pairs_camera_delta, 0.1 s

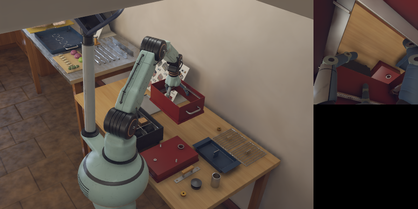R 95 -53 1953, -2 81 59, 58 49 -65, 131, tips 0 -31 145, 83 46 139, -82 47 140. Base. Camera 1301, 2 -82 -58

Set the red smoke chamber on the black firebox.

position x=-33 y=-10 z=-23 rotation rx=-0.9 ry=+0.1 rz=-0.2 grip=+11 thumb thumb_x=+0 thumb_y=+0 thumb_z=+0 index index_x=+10 index_y=+3 index_z=-8 middle middle_x=-12 middle_y=+3 middle_z=-8 | base forward=+0 left=+0 turn_left=+0.0
